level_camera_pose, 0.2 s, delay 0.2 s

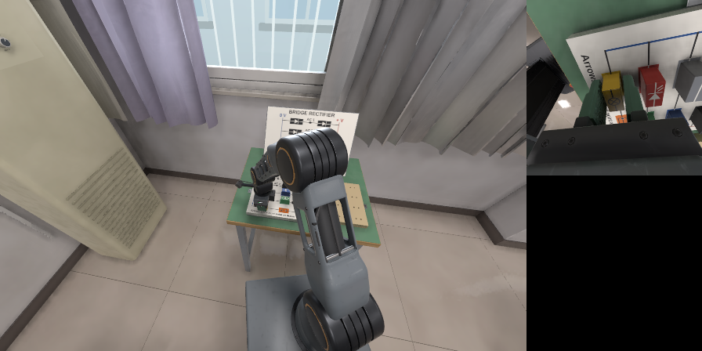R -2 665 452, 0 100 1, 18 -1 98, 25. Base. Camera 1529, 0 73 68, 100 0 0
R500666363500600501518499598025 B500500500

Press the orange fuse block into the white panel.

R500662363500600501518499598030
